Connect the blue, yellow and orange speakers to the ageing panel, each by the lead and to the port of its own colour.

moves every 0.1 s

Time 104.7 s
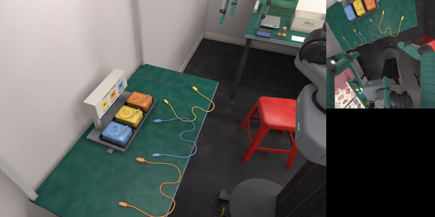C546 R568592438488598487500513599128e625531415

R500500500500500500460
R496506497501496501460
R490515492503491502460
R483527486505485503460
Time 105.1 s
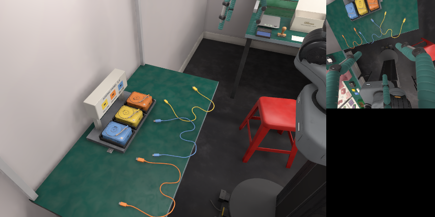C546 R565597435487598489491510599112e625531414

R477536481507479505460
R474540477508476507460
R473541475508477508460
R473540474507478509460
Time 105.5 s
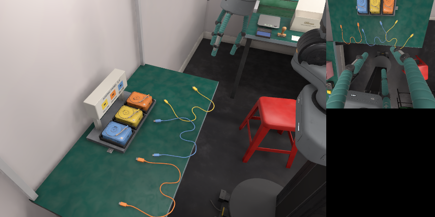C546 R554615426481598494458497591076e623531412

R473540473506479510460
R474540473506480511460
R475541472506481511464
R476541471506483511500
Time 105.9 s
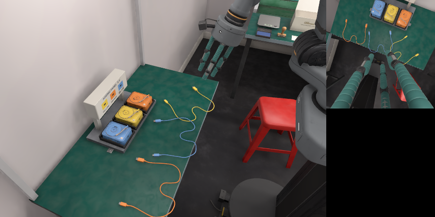C546 R543632414469595496435482574040e617531410

R476541471506483511500
R477541471507484511500
R478541472508484511500
R479542471508485512500
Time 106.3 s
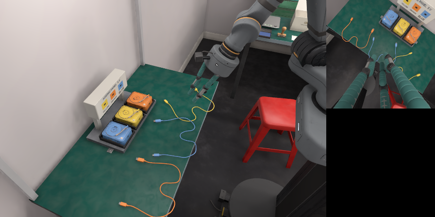C546 R533650403456590497424464554026e602534407

R481543471508485512500e463532484
R482542469509485512500e463537476
R482543470510485511500
R482544471511484511500
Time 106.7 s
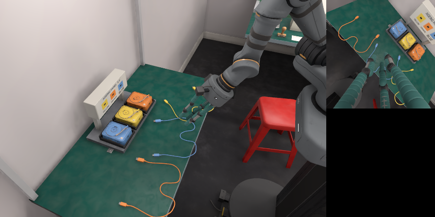C546 R525669390442582498422445530026e585549398

R482545472512483512500
R485545474512483512500
R486544475512483512500
R490538480509487509500
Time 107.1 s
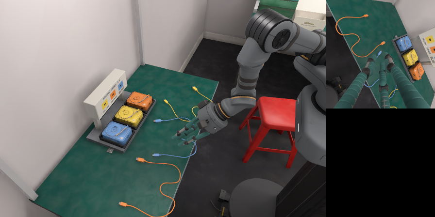C546 R519688380430572496428430500026e572573384

R495530489505493505500
R498518496502497502500
R500507499
hold
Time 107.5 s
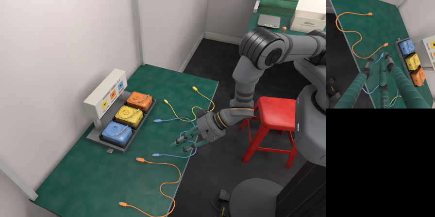C546 R518694378428570495431428496026e569584380

hold
hold
R493508503
R485517506
R479524508
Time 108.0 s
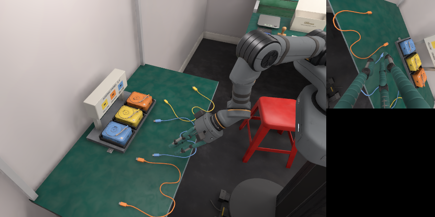C546 R515697379428570495430428496026e567587382

R477526509
R477526510
R477526510
R481521508
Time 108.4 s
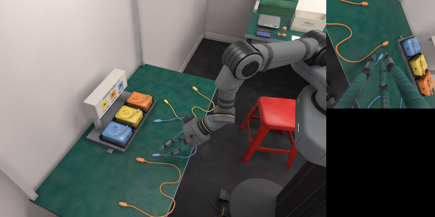C546 R505709383428570495430428496026e560599387

R486515505
R493508503
hold
hold
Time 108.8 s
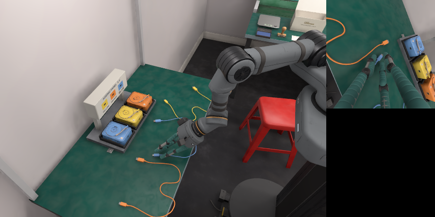C546 R501713384429570495430428496026e558603389

hold
hold
R495502502501502501496
R492504504501503501500
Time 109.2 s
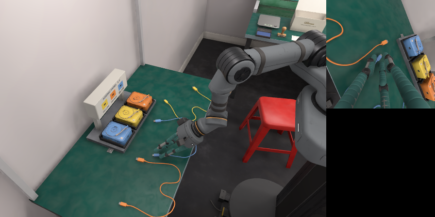C546 R500714385428569497431428496024e558603389

R493507503500502500500
R497509502
R499508501
R500507500
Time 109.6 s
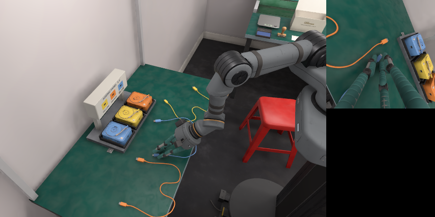C546 R498717386428569497431428497022e557607389

R500505500
R500504500500500500478
hold
R500505500
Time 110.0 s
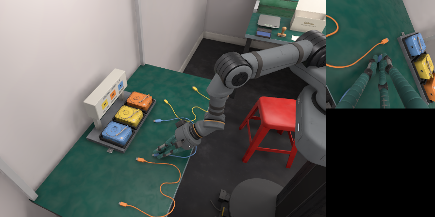C546 R499717386428569497431427497016e557608389

hold
hold
hold
hold
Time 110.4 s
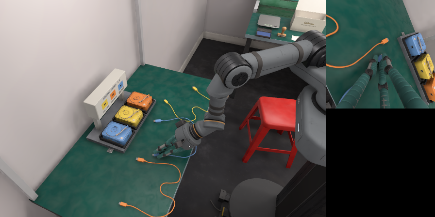C546 R499718386428569497431427497015e557608389

hold
hold
R499493500500501499500
R498483501500502499500
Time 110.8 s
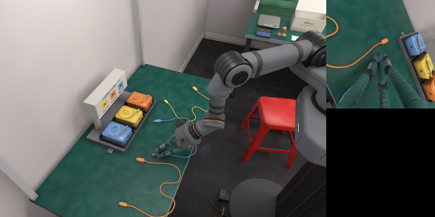C546 R498715386428569498431428498014e557607389

R494478503500505500500
R490480507500509500500
R485485509500513500500
R482490512501517500500
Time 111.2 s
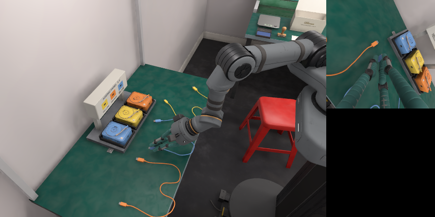C546 R494708389429570508431428509014e556599386

R478493513501518501500
R475494514501518501500
R471498516500515500500
R469501517500511500500
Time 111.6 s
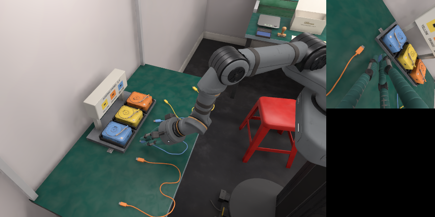C546 R482706395433570525435428524014e550599382

R473503515501507501500
R480503510501504501500
R490501505
R497500502
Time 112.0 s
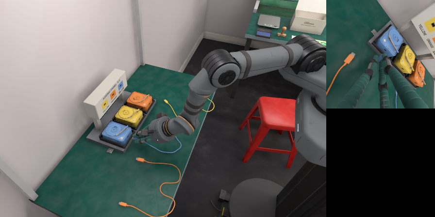C546 R475707399434569529437428527014e546602383

hold
hold
hold
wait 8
R496498500500499500500
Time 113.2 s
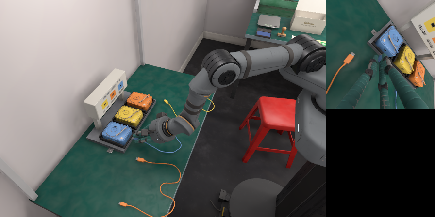C546 R475707399433569529437427527014e546602383

R493497501500498500500
R491497502
R492499502
R494500502
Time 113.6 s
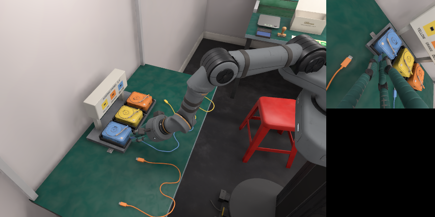C546 R472707400433569528436428526014e545602385

R495500502
R495500503
R495500503
R495500502
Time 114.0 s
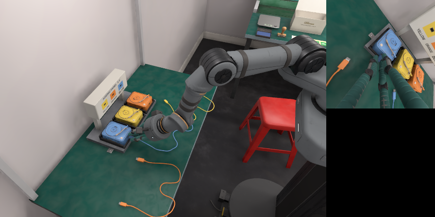C546 R470707401433569528436428526014e544602385

R494500502
R493500503
R491500503
R490500504
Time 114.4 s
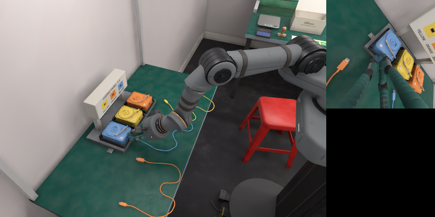C546 R469706401434570528435428526014e543602386

R489500504
hold
hold
R496499502500500502500
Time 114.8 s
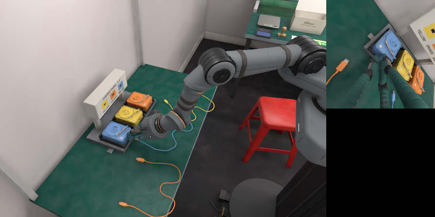C546 R468707401434570527435428526014e543603386

R499499500
R502499499
R504499498
hold
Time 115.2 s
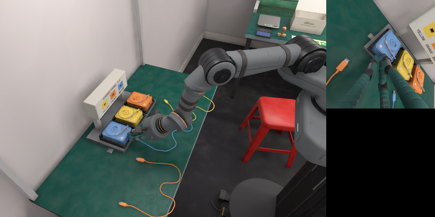C546 R469707401433569527436427526014e544603386

hold
R501499500500500500500
hold
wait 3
R500500500
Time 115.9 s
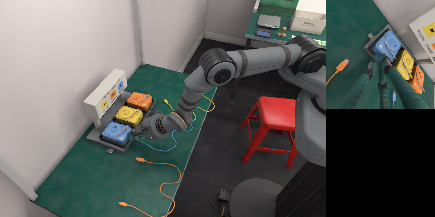C546 R469707401433569527437427526014e544603386

hold
hold
hold
R500499500500500500512
hold
